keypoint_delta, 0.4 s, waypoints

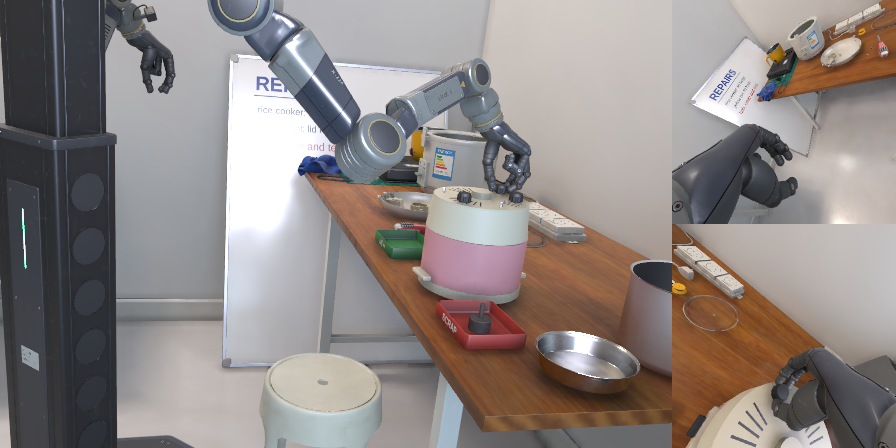R 361 253 1256, 0 100 0, 98 0 21, 19, tips 15 31 123, 24 64 125, 6 65 125, -10 42 57, -22 42 51. L -429 147 1577, 0 100 0, -60 0 -80, 23, tips 15 -28 124, 24 -66 126, 7 -66 125, -10 -40 66, -22 -39 60. Base. Camera 460, 2 28 96, 100 -9 0

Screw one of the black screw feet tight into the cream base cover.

R500500500519500523484500480t501508498i498493498m500495499r500501499l500500500 L500500500497500496502500504t500500500i500499500m500500500r500500500l500500500 B500500500
